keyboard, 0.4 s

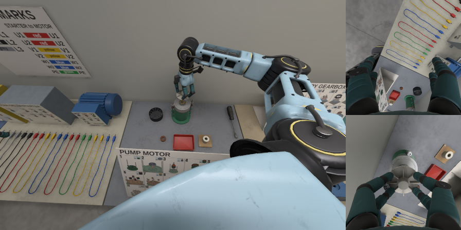R 55 456 429, 0 100 0, 47 0 -88, 38, tips 19 -27 131, 19 27 131, -19 27 131, -19 -27 131. L -494 330 75, 0 100 0, -44 0 90, 112, tips 19 66 131, 19 -66 131, -19 -66 131, -19 66 131. Base. Head -26 57. Camera 684, 0 84 54, 100 0 0

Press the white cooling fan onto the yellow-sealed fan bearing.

R> d5 f13 w3 x15
